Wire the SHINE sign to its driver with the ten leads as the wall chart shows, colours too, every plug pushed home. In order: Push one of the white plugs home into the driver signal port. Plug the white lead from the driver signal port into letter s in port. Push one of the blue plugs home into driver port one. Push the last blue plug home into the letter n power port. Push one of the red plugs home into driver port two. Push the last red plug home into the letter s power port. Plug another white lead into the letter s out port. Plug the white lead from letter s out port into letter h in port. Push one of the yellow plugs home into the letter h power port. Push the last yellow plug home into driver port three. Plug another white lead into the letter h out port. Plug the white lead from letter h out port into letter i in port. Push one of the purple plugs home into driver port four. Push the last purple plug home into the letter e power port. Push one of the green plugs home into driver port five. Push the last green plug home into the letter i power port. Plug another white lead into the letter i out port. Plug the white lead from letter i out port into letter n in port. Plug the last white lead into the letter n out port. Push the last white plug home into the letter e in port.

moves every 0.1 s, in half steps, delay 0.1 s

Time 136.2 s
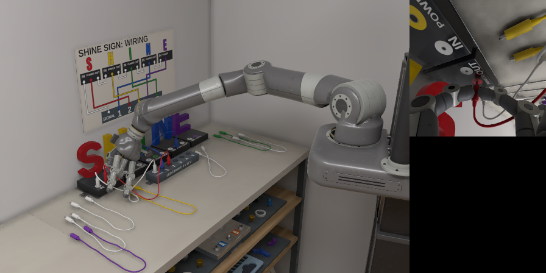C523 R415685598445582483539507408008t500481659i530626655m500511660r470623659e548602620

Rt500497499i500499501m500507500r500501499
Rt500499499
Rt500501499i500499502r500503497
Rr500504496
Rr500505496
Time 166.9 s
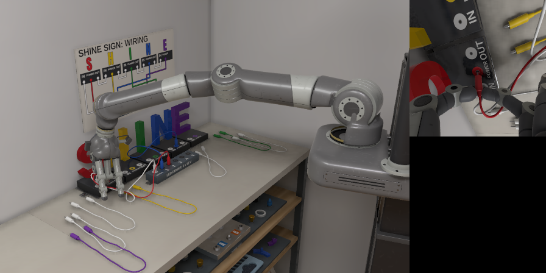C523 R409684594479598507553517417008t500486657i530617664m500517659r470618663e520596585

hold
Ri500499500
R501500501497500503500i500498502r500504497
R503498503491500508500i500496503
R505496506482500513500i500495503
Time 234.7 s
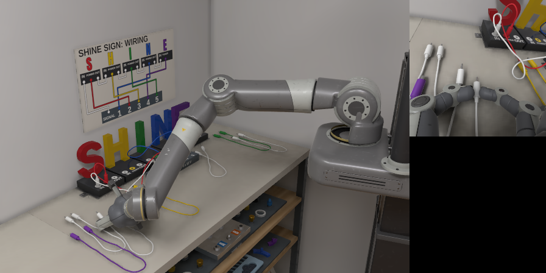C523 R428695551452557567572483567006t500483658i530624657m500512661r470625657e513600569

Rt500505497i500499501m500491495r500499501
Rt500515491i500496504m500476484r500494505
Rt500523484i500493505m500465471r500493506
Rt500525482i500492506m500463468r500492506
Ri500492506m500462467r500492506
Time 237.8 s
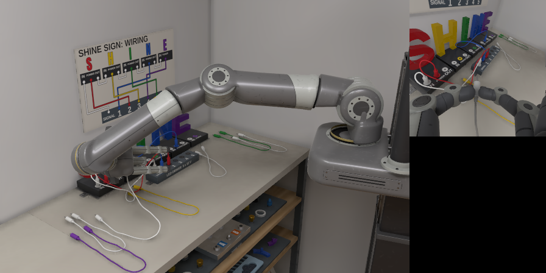C523 R445655570527552581596487476005t500484659i530625656m500511661r470621660e511584552

R540452553474574543500e522432569
R505462553465568551500e530446586
R462472551459558559500e537458594
R430480551455546566500e539470599
R408490557452536569500e546484604
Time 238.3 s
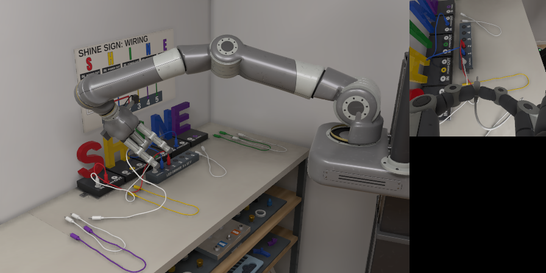C523 R442646583527589538566511426005t500484659i530625656m500511661r470621660e519570575

R408500562453526567500e553494611
R422508563456518565500
R438514559459514562500
R458522555460510560500
R477532548463508558500
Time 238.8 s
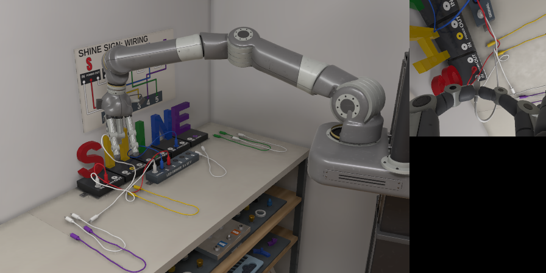C523 R421650598476597498545509411005t500484659i530625656m500511661r470621660e536572604

R489540545464506555500
R492562542472504544500
R494592541483502529500
R495598524491500514500
R498578510
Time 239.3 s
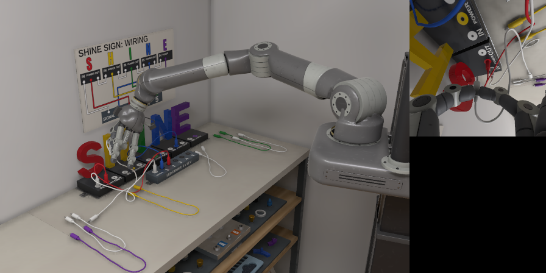C523 R418668608447582480540503408005t500484659i530625656m500511661r470621660e552590623

R503554497500500503500
R508540488
R509526486
R508516488
R505508493
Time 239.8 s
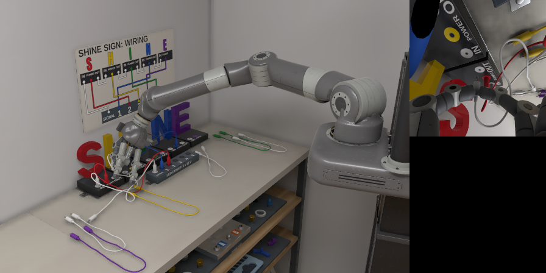C523 R420678606446582480540503408005t500484660i530625656m500511661r470621660e552595623

R502502496
hold
hold
hold
hold
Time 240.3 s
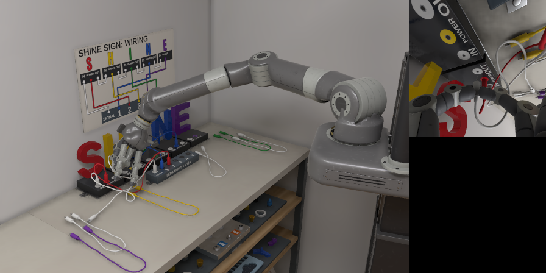C523 R420679605446582480540503408005t500484659i530625656m500511661r470621660e552594623

hold
hold
R500500500
R500506500501500501500
R500510500503500503500
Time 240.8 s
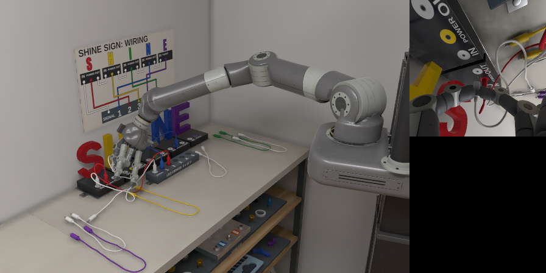C523 R420679605446582480540504408005t500484660i530625656m500511661r470621660e552595623

R501512501
R501512501
R500512500
R500510500
R500510500
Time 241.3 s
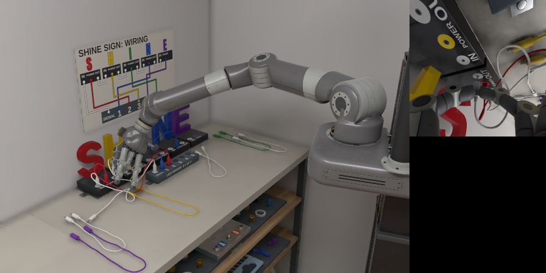C523 R420682606445581481540505408005t500484660i530625656m500511661r470621660e552596623

R500510500
R500510500
R500512500
R500514500
R501514501
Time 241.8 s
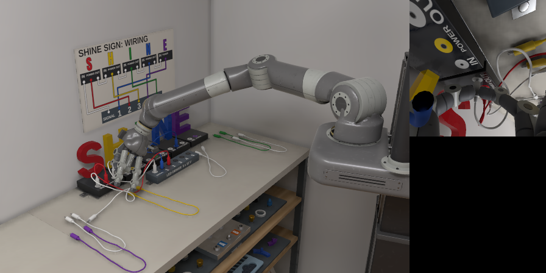C523 R420684606445581481539505408005t500484660i530625656m500511661r470621660e552597623

R500518500501500499500
R500520500
R500516500
hold
R500510500
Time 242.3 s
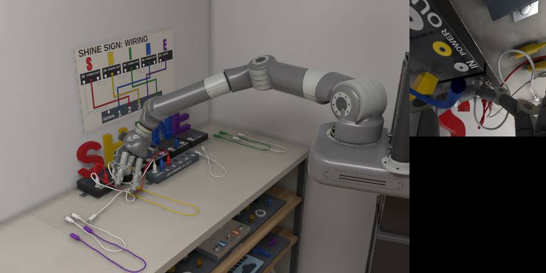C523 R420685606445581481539505408005t500484660i530625656m500511661r470621660e551598623

R500508500
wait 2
R500506500t500514491m500478486r500503497
R500504500t500500501i500501500m500499500r500501500
R500502500t500498500m500501500
Rt500497500m500503500r500501499
R500500500t500496500i500501500m500505500r500499501
R501492499t500493499i500500501m500509500r500501500
R507470502m500509499r500502498
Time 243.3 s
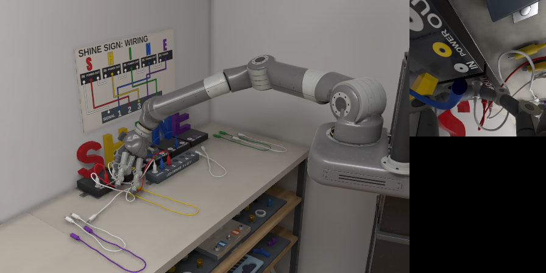C523 R420686605445582481539505408011t500480660i530626655m500514661r470621660e552597623

R515442502500500497500
R523410495508496485500t500498499m500503499r500503497
R522394485516492470500t500500499r500505496
R515408475522486459500
R508434471525480453500
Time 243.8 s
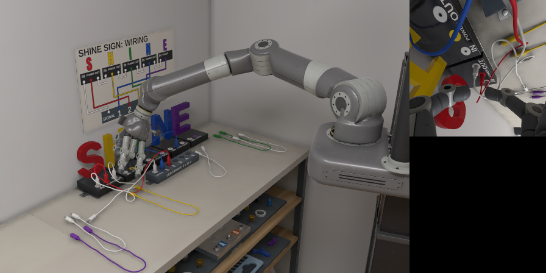C523 R425665604458590486544507410023t500476658i530625657m500522660r470623659e548577617

R507448469526476449500r500501499
R516454464531470448500
R526458454535462446500
R529466452541452447500
R528474453543442447500
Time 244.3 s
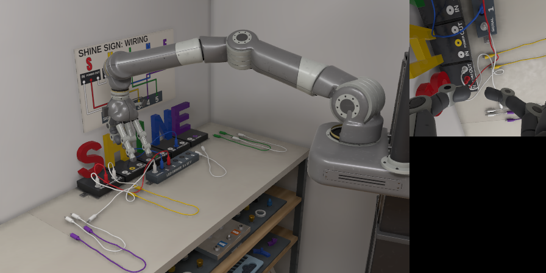C523 R431652595504600509571504429023t500476658i530625657m500522660r470625657e525573589

R516482455545434451500
R499486460544428460500
R482492462540424466500
R470498465537420472500e486508458
R468502465533418480500e500486492
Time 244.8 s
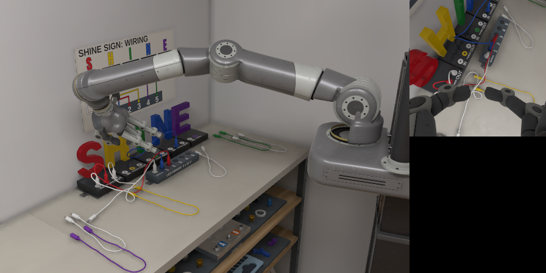C523 R432648585516582555599489487023t500476658i530625657m500522660r470625657e515576568

R472504466528418486500e515468519
R479504471522420491500e523464544
R486508472516422494500e532470565
R491508476511424498500
R495512477508422500500
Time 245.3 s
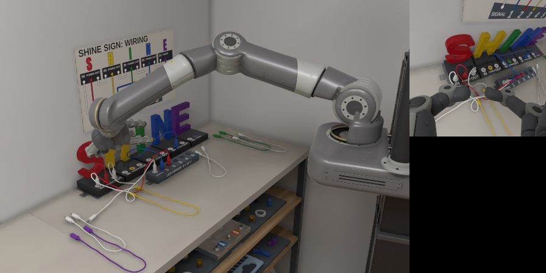C523 R424649577475567570580474554023t500476658i530625657m500522660r470625657e522567580

R495514477506416500500e562486603
R498516477501414501500e571504614
R498518480497416503500
R499518482496420504500
R498516483494428505500e574528587
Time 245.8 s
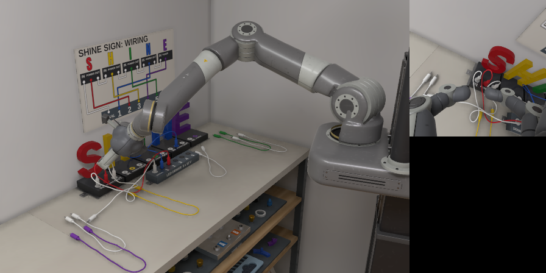C523 R422653571432565534520472594023t500476658i530625657m500522660r470625657e540567607

R498516486493434504500e563530569
R496516490493442504500
R498512491493452504500
R498512491494460503500
R497512494494464503500
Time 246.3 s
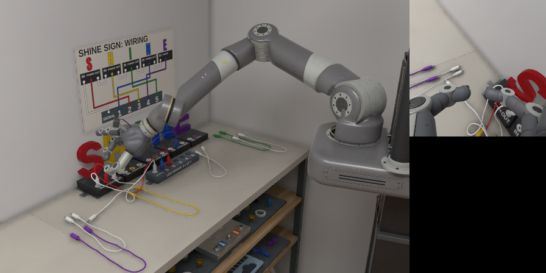C523 R421657566423563492470476592023t500476658i530625657m500522660r470625657e551570618

R496514496493464501500
R496514496493466501500
R493510493494466503500
R493512495494466503500e460462444
R493512495496468501500e465492462
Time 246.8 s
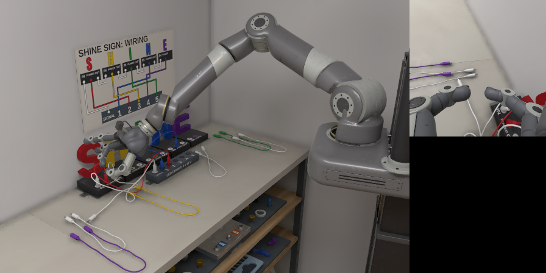C523 R420660564428561466444479580023t500476658i530625657m500522660r470625657e547560610

R496516496496468501500
R496516493496468501500
R494532487494462500500
R488558478493456501500
R488572478493464501500
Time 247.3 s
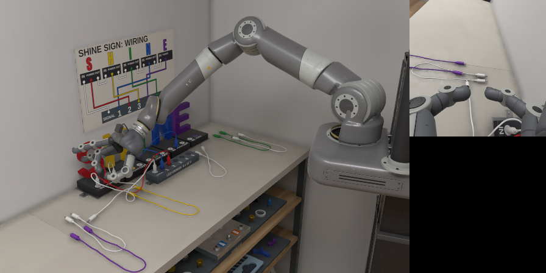C523 R419667561445558440419481555023t500476658i530625657m500522660r470625657e533571601

R494568484497482500500
R496544490
R500518494
hold
R500500500
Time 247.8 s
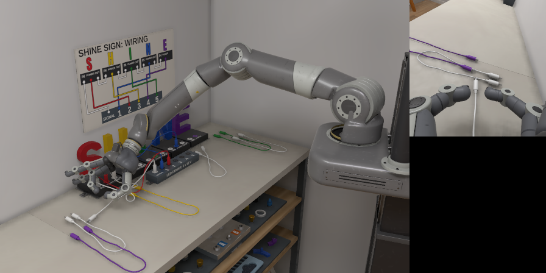C523 R417680557454557432412482545023t500476658i530625657m500522660r470625657e529582599

hold
R493510493
R478530476
R472548466499502501500
R475552469
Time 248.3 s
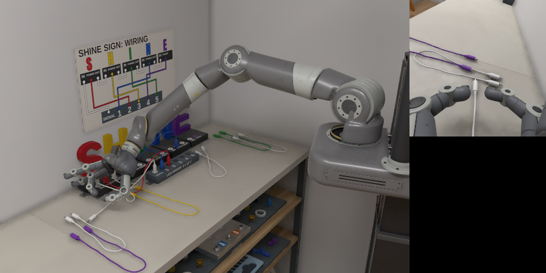C523 R414684554453556432412482545023t500476658i530625657m500522660r470625657e526588596

R485544481
R492534491
R496524496
R499516499
R500508500
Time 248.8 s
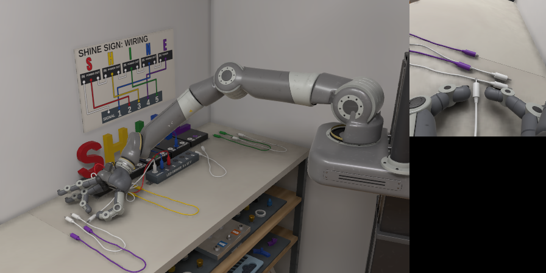C523 R411694550453556432413482546023t500476658i530625657m500522660r470625657e523597592

hold
hold
R500504500t500505500m500495500
hold
Rm500495500
Rt500504500m500495500
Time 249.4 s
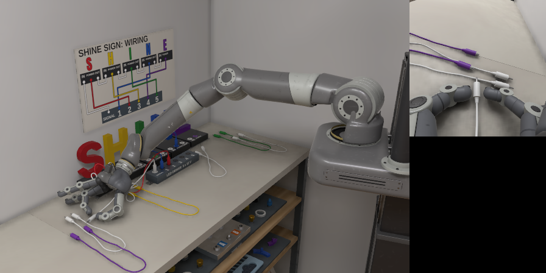C523 R411694550453556432413482546016t500479658i530625657m500518660r470625657e523597592

Rm500495500
Rt500503500m500495500
Rt500504500m500495500
Rt500504500m500495500
Rt500505500m500495500
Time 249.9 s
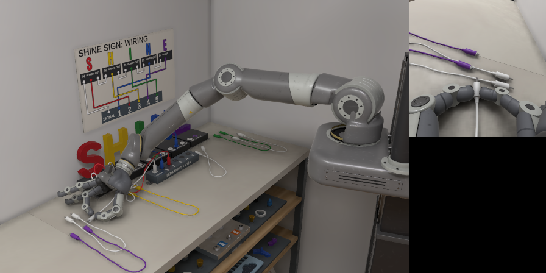C523 R411694550453556432413482546006t500483658i530625657m500512660r470625657e523597592

Rt500507495i500497502m500487492r500497502
Rt500516489i500493506m500474480r500494505
Rt500523482i500493506m500464467r500493506
Ri500492506r500492506
Rt500525482i500492506m500462467r500492506
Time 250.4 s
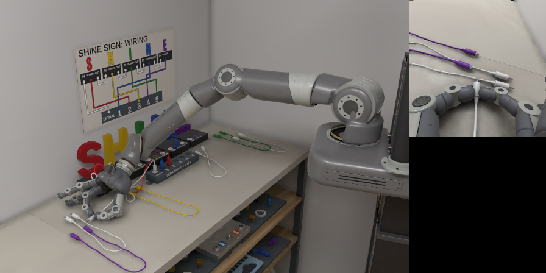C523 R411695550452556432413482546005t500484659i530618662m500512661r470619662e523597592

Ri500492506r500492506
Ri500492505r500492505
Rt500525481i500492505r500492505
Ri500515488r500513489
Rr500520483
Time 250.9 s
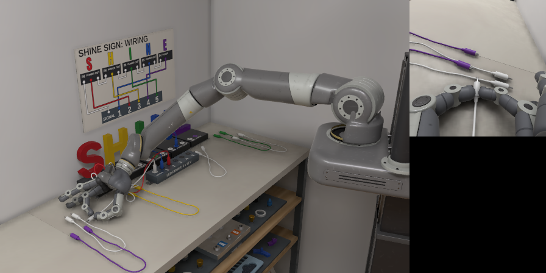C523 R411694550452556432413481546005t500484659i530607670m500511661r470610668e523597593

Rr500519483
Ri500507494r500510491
Rr500501500
Rr500498502
Rr500495505
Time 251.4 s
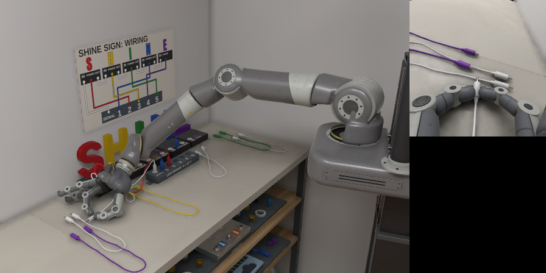C523 R411694550452556432413482546005t500484659i530626656m500512661r470630652e523597592

hold
hold
hold
R503474500
R503442503501500499500
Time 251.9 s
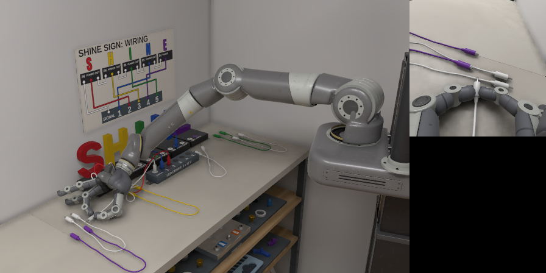C523 R411694550453556432413482546005t500484659i530626656m500511661r470623658e523597592

R502406509507502496500
R507390510513506491500
R508392517522514483500e517362471
R510404520528522474500e515364448
R512414522533526470500e508372417
